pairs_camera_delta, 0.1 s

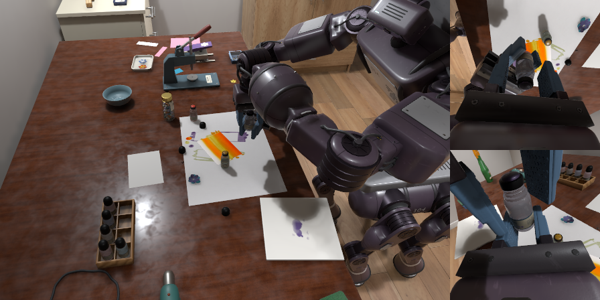R 68 -58 1004, -42 66 -62, -91 -29 31, 27. L 71 -91 979, -2 73 68, -99 9 -13, 48. Camera 803, 2 -73 -69

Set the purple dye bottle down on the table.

R: position x=+0 y=+0 z=+0 rotation rx=+0.0 ry=+0.1 rz=+0.0 grip=-10 | L: position x=+0 y=+0 z=+0 rotation rx=+0.0 ry=+0.0 rz=-0.1 grip=-28
